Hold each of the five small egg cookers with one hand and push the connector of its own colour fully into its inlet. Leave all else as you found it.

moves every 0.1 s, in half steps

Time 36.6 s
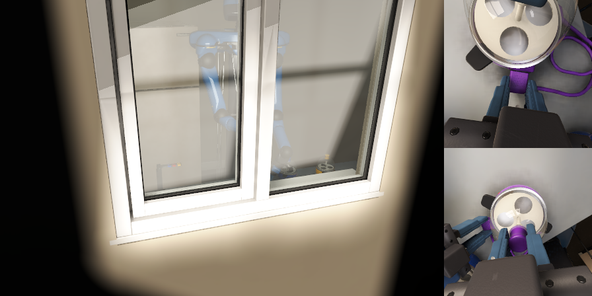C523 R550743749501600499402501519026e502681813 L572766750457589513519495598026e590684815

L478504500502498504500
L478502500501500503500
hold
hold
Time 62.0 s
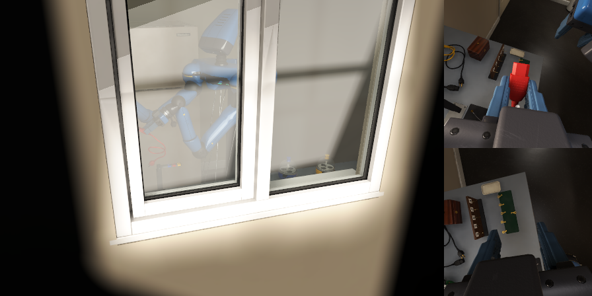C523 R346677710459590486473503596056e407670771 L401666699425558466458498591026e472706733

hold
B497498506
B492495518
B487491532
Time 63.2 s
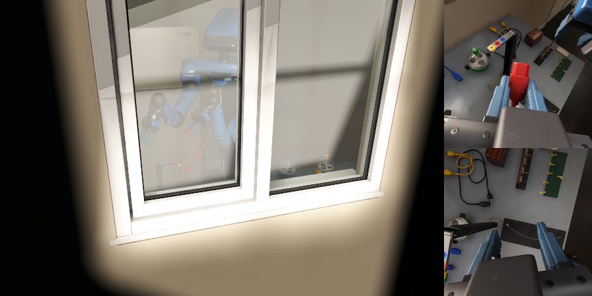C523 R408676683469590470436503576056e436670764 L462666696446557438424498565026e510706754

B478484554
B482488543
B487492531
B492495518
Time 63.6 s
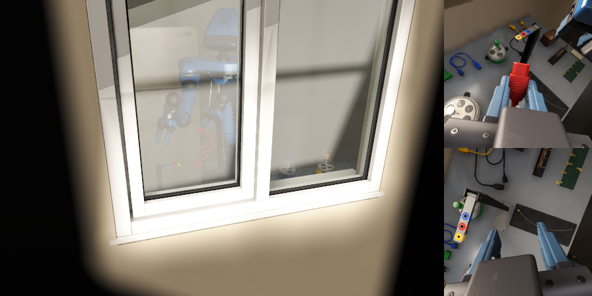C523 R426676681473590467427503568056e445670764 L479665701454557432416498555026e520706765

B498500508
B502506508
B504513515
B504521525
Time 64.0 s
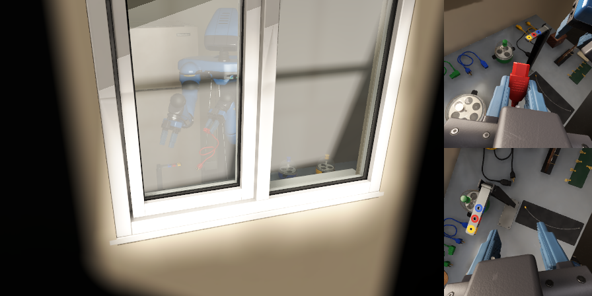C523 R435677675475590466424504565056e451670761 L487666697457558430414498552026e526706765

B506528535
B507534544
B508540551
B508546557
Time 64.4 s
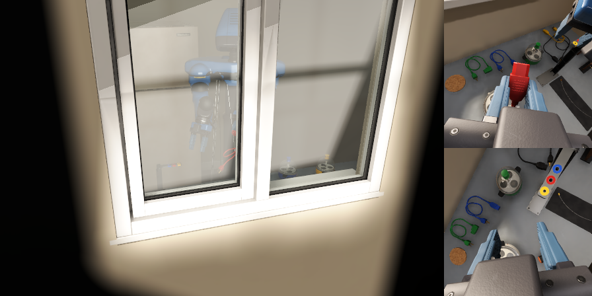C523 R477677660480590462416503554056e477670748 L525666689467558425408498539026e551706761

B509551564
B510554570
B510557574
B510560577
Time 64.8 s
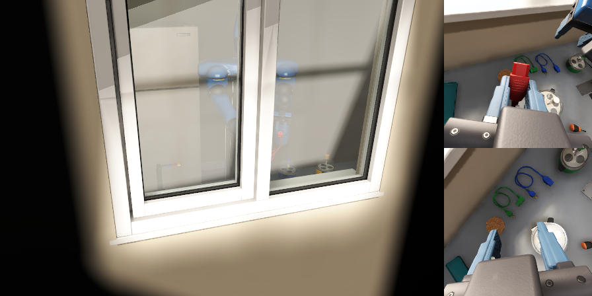C523 R544677647488590459406503534056e522670734 L584666686484558420402498518026e592706762

B510562579
B510563580
B510562580
B510561578
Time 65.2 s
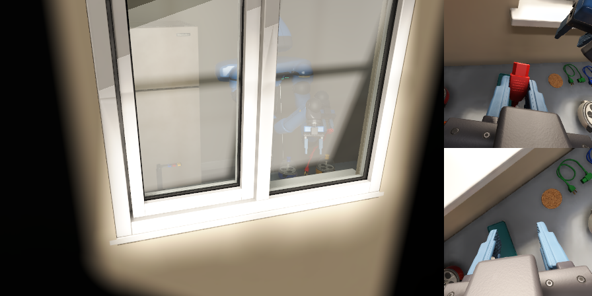C523 R620677652498590457401503510056e577670731 L649666699504558418400498493026e638706775

B510559575
B510556572
B510551567
B509547561
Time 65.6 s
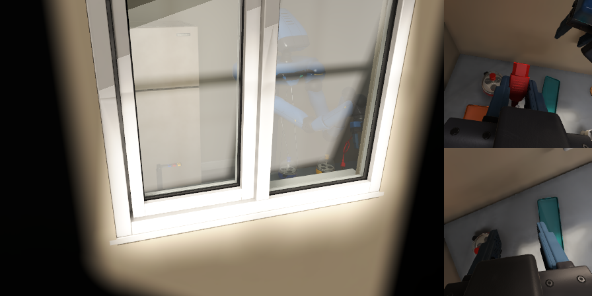C523 R684677671507590458401503489056e626670739 L702666724521558421404498472026e676706796

B508543555
B507537548
B507530539
B505524530
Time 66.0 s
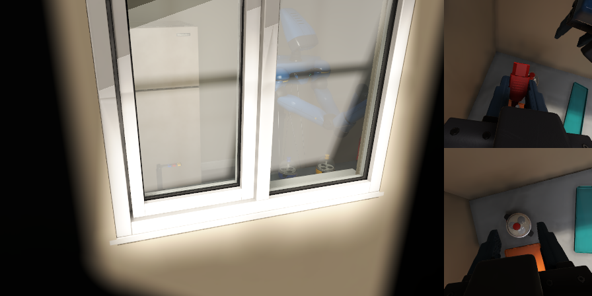C523 R722676690513590459403503475056e658670751 L733666745532557425409497459026e698706814

B504517522
B502509513
hold
hold
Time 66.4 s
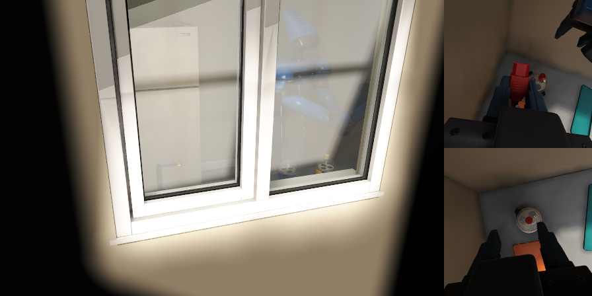C523 R730677695514590459404503472056e667670755 L739666751535558426410498456026e704706820

hold
hold
hold
hold
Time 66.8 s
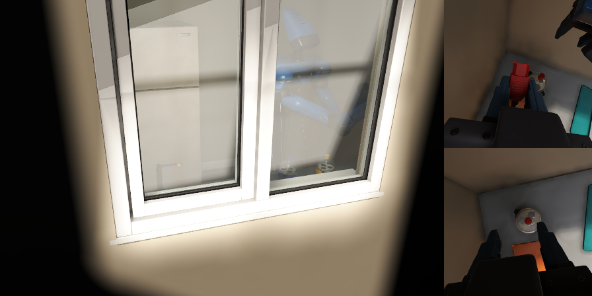C523 R729677695515590460404503472056e666670755 L739666750535558426410498456026e704706820

hold
hold
hold
hold
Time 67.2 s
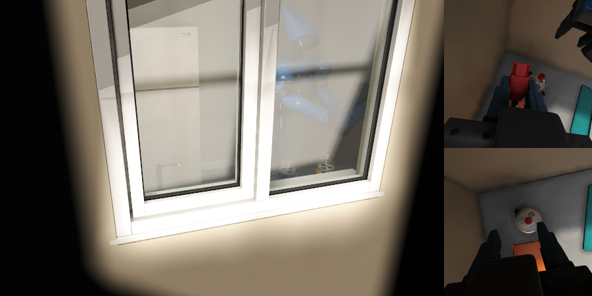C523 R729677695515590460404503472056e667670755 L738666750535558426410498456026e704706820

hold
hold
hold
hold
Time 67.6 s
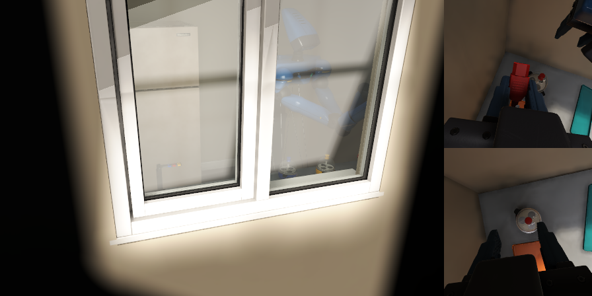C523 R729677695515590460404503472056e666670755 L739666750535558426410498456026e704706820

hold
R500508500e500508500 L499508502e500508500
R500522500e500522500 L500522500e500522500
R499536502e500536500 L500536500e500536500
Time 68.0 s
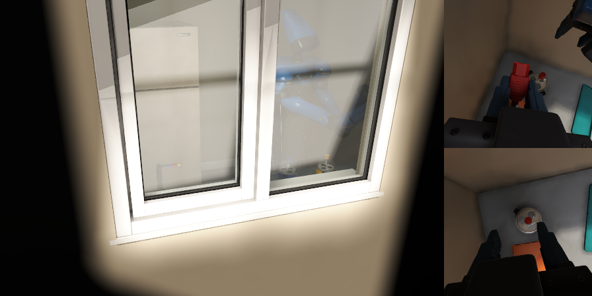C523 R729680695515590460404503472056e666672755 L738669750535558426410498456026e704708820

R500546500e499546502 L500546500e498544503
R500550500e499548502 L500548500e497546505
R500544500e499544502 L500544500e498544503
R499538502e500540500 L499538502e500540500
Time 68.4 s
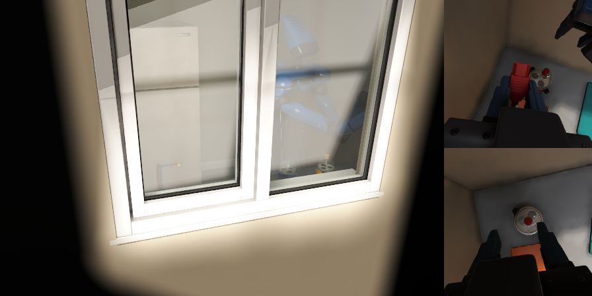C523 R729691695515590460404503472056e666683755 L739680750535558426410498456026e703718821

R499538502e500540500 L499538502e500540500
R500538500e500538500 L499538502e500538500
R500536500e500536500 L500536500e501538498
R500536500e500538500 L500536500e501538498
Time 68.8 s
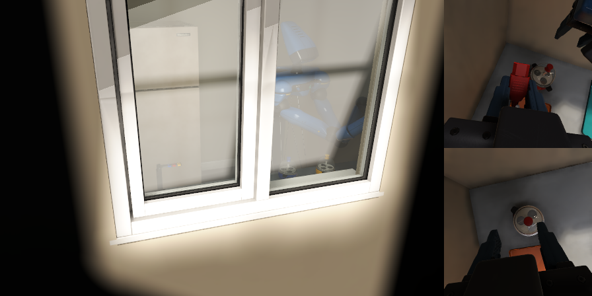C523 R729699695515590460404503472056e666691755 L739688750535557426410498456026e703727821

R500530500e501534498 L499532502e503534495
R499518502e504524498 L499518502e504524491
hold
hold
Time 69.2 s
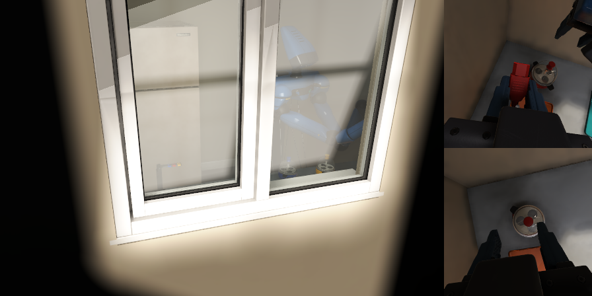C523 R729703695515590460404503472056e667697755 L739692750535558426410498456026e704732820

hold
hold
hold
hold
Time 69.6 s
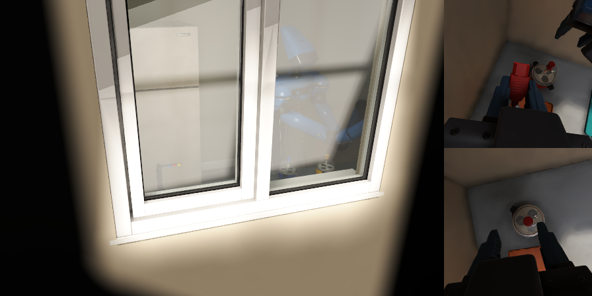C523 R729703695515590460404503472056e667696755 L739692750535558426410498456026e704732820

hold
hold
hold
hold
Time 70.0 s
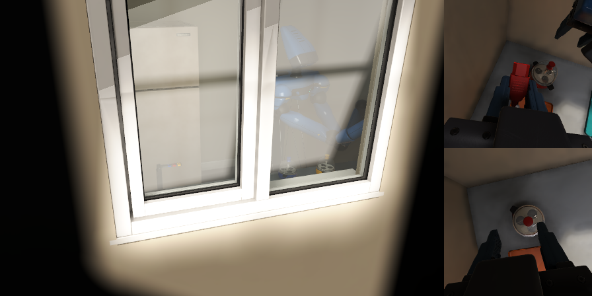C523 R729703695515590460404503472056e666696755 L739692750535557426410498456026e704732820

hold
hold
hold
hold
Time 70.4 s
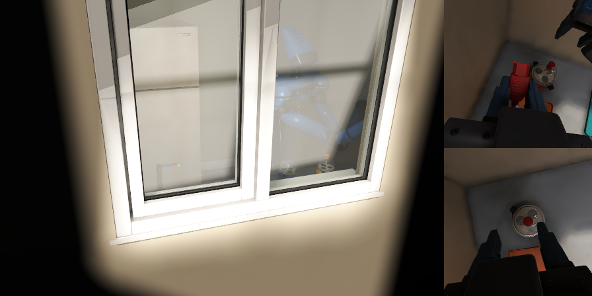C523 R729703695515590460404503472056e666696755 L739692750535558426410498456026e704732820

hold
hold
hold
hold
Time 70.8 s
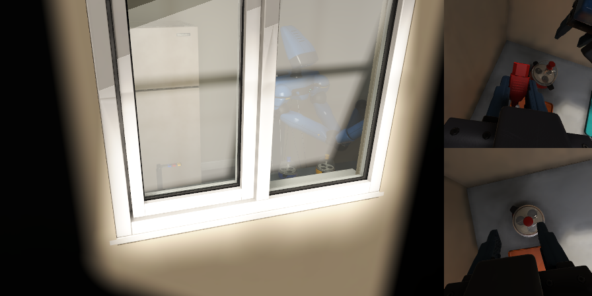C523 R729703695515590460404503472056e666696755 L739692750535558426410498456026e704732820

hold
hold
hold
hold
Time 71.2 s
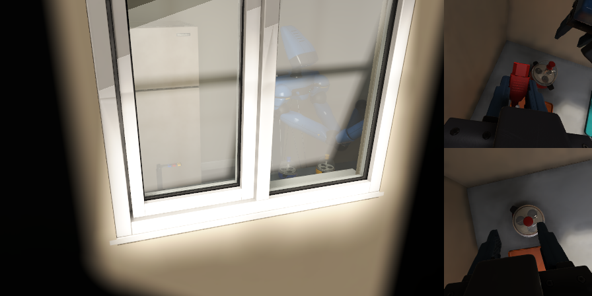C523 R729703695515590460404503472056e666696755 L739692750535558426410498456026e704732820

hold
R494528498502506501500 L510516482510506500500
R490560498502512501500 L519536462522512500500
R486586495502516504500 L528552449530518502500
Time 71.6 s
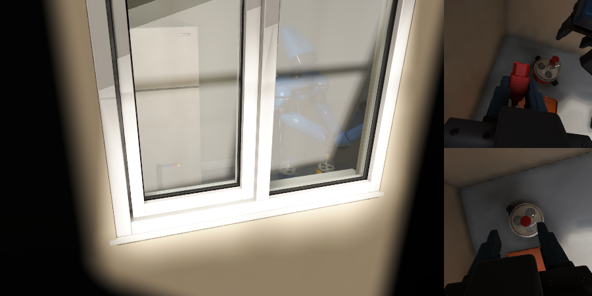C523 R727712695511591460403503478056e665700756 L741697745530566431408502462026e705730819

R482598497502520504500 L530562446535522502500
R480590501501518503500 L530568450537526503500
R482568502501514503500 L525568457535526505500
R489534502 L519560469531524504500
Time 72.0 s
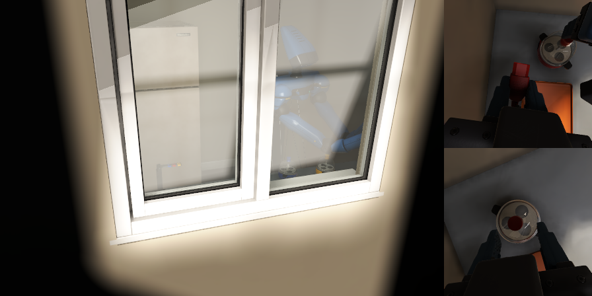C523 R724729695504591460401500490056e662710758 L748713734516583447402507482026e710722814

R496510502 L514548480524520504500
L507528490512512504500
hold
hold
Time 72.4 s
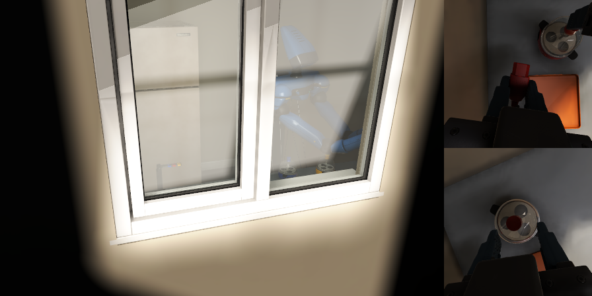C523 R724730695504591460401500490056e661711759 L749718732510588453401506490026e712718812

hold
hold
hold
hold
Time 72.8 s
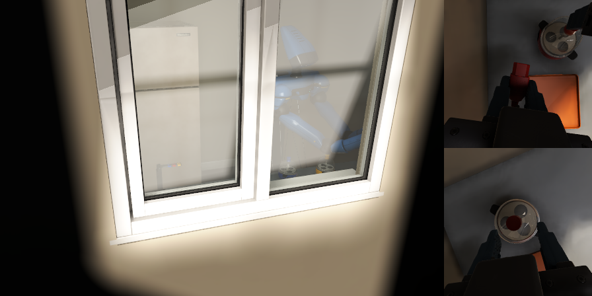C523 R724730695504591460401500490056e661711759 L749718732510588453401506490026e712719812

hold
R500498500
hold
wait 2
R509522494
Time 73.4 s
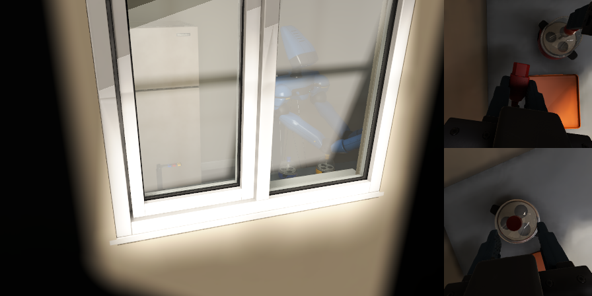C523 R724730694504591460401500490056e662711758 L749718732510588453401506490026e712719812

R515544486500500500491
R511548481
R505542482
R502532487
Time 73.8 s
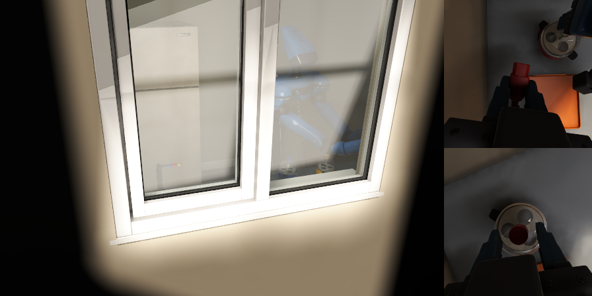C523 R726740691504592460401500490047e661711758 L749718732510588453401506490026e712719812

R500520493
R499508497
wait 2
R500498500500500500460
R500498500500500500460
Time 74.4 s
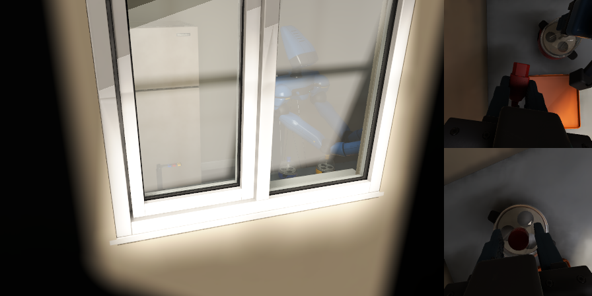C523 R726742690504591460401500490047e661711757 L749718732510588453401506490026e712719812

R500498500500500500460
hold
R499498502500500500460
R499502502500500500469
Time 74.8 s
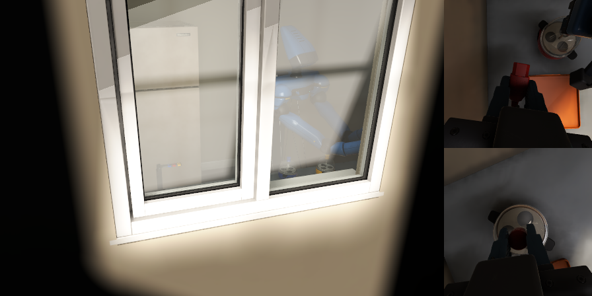C523 R726742690504591460401500490026e661711757 L749718732510588453401506490026e712718812

hold
hold
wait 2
R500498500500484500500
R500494500500464500500
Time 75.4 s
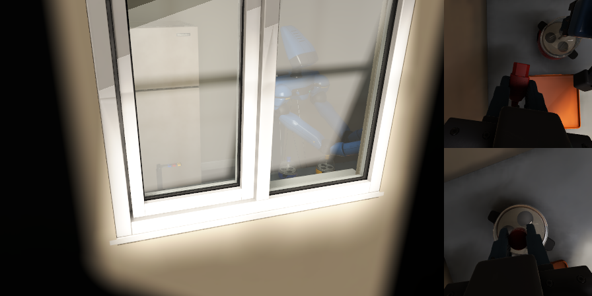C523 R726742690507591460402500481026e660712757 L749718732510588453401506490026e712719812

R500492500500448500500
R502492501500440500500
R503494502498436499500
R503496502498436499500
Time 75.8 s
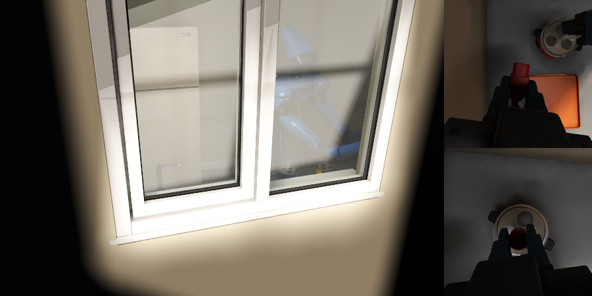C523 R727741690525591468421500439026e655717756 L749718732510588453401506490026e712718812

R502496504500434500500
R501496503500434500500
R502496504500436500500
R499494504498436499500
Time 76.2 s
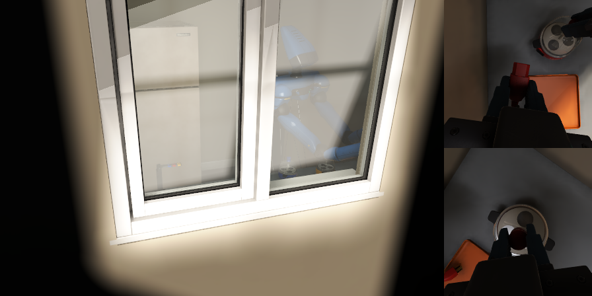C523 R728741691537591484460501408026e652717751 L749718732510588453401506490026e712718812

R499494504498434499500
R499496504499436502500 L498502499503500499500
R499498504499446502500 L492520490506500502500
R499504504500460500500 L483542479507500505500
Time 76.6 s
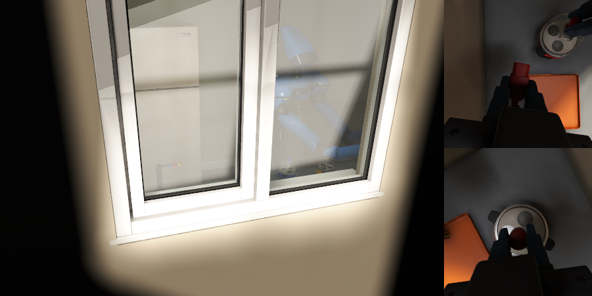C523 R728741692540592502503500400026e651711746 L748721730509589456401505490026e712718811

R499508502500478500500 L476560471508500506500
R497510501 L471572468511500505500
L467580470513500506500
R497510501500500500500 L467580474513500506500
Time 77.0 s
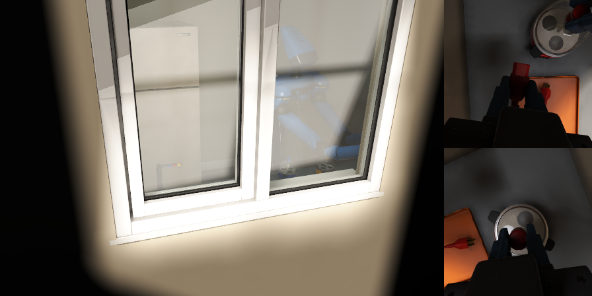C523 R728742692541591504510500400026e651710745 L742738724505593464400501490026e708718809

L470570479509500504500
L476554486508500503500
L486530493
hold
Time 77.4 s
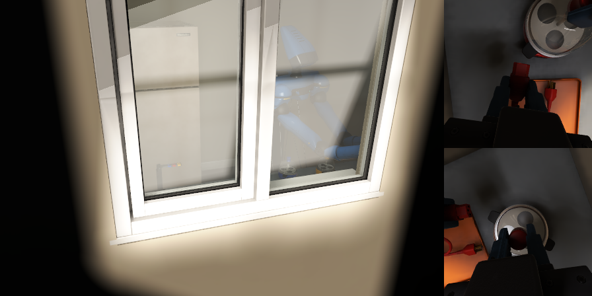C523 R728742692541591504510500401026e651710745 L738748721503595468400500490026e705719808

hold
hold
R499516502 L488532499503498499500
R499522502 L474562499503496499500
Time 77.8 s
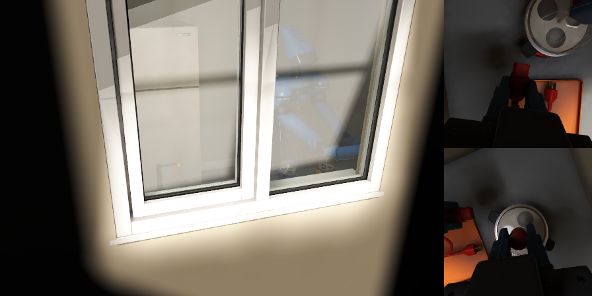C523 R728742692541591504510500401026e651710745 L736752721504595469401500489026e704720809

R497528501 L465574495500496500500
R497534501 L462570491
R497536501 L468558490
L478540487
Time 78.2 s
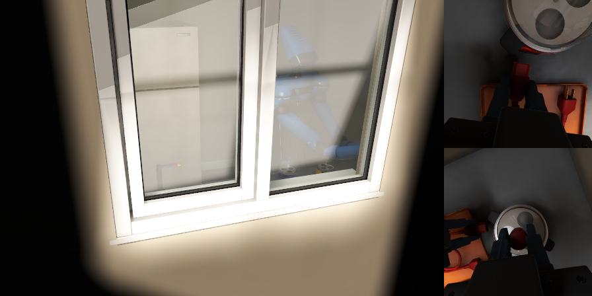C523 R728742692541591504510500401026e651709745 L728766720504595468401500488026e699726811

L489522485
L493512485
L498504489
hold
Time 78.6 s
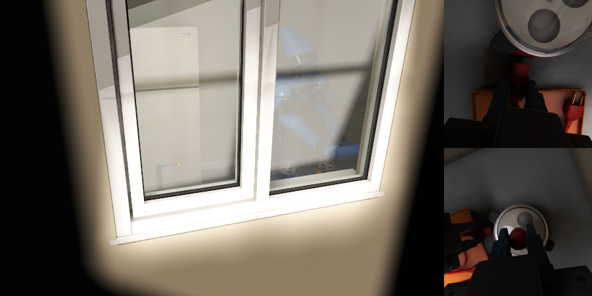C523 R728742692542591504510500401026e651710745 L727768718504595468401500488026e698725810

hold
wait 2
L502504497
L503506495
L505506493
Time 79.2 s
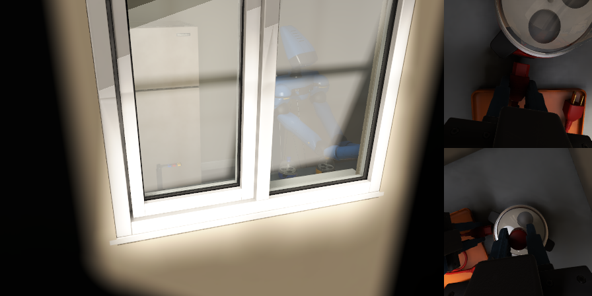C523 R728742692542591504510500401026e651710745 L727768718504595468401500488026e698725810

hold
L501504496
hold
hold
hold
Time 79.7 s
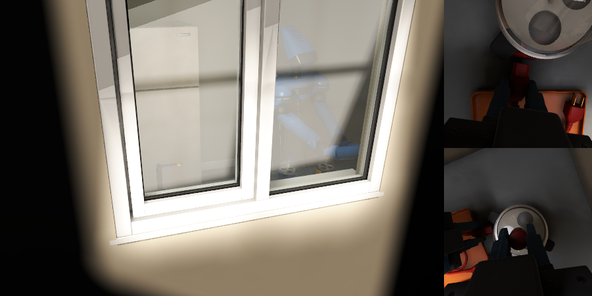C523 R728742692542591504510500401026e651710745 L727768717504595468401500488026e698724810

L504502488
L505502479
R499536502 L504502476
L505502479
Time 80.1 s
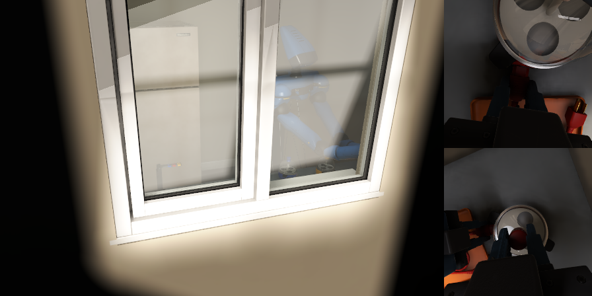C523 R728742692542591504510500401026e651710745 L727768714504595469401500488026e698721807

R498536503505502503500 L505504479498500499500
R498536506508500503500 L505504475496500499500
R499536509 L504504473
R500536510509500504500 L505504472496500499500
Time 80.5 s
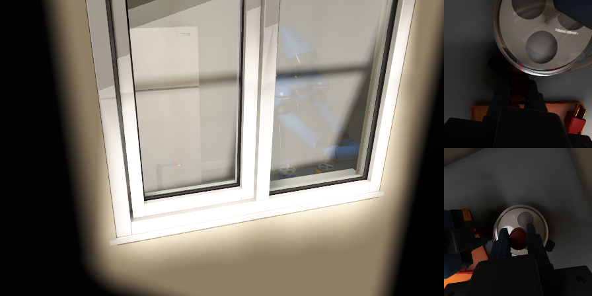C523 R728742691542591503509499400026e650710745 L728768712504595469401500488026e699717805

L505504472
R501538513 L504504473
L503502478497498501500
L502500480500498500500
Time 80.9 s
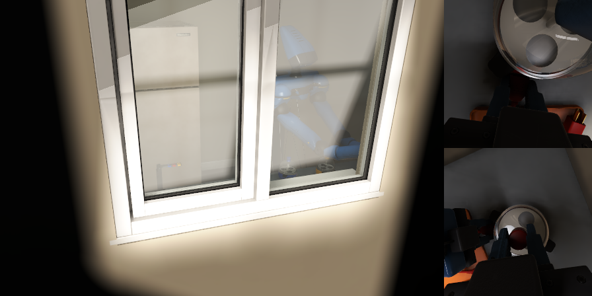C523 R728741691542591502508499400026e650710745 L728768710504595469401500488026e699714803

hold
hold
hold
L502498480
L502496477
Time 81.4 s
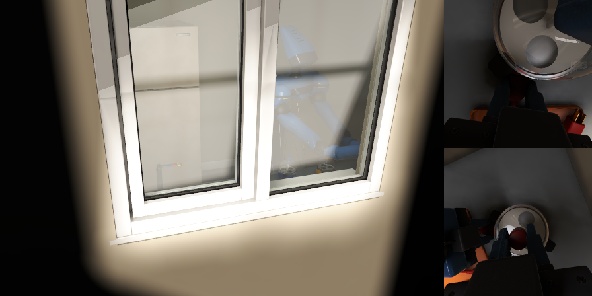C523 R728742691542591503508499400026e650710744 L728768710504595470401501488026e700713802

L503496475
L502496477
hold
hold
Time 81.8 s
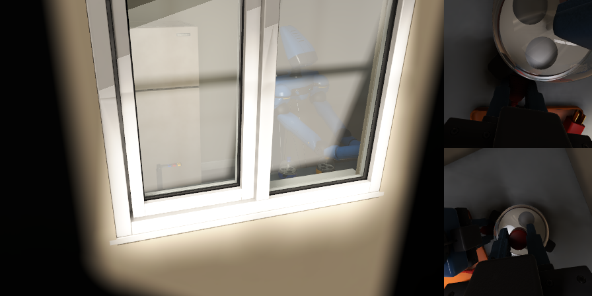C523 R728742691542591503508499400026e650710744 L728768710504596471401501488026e700711802

R500524510507498505500 L504500488497500501500
R499510504503498502500 L503504495500500500517
R499508502503498502500 L504504498
hold
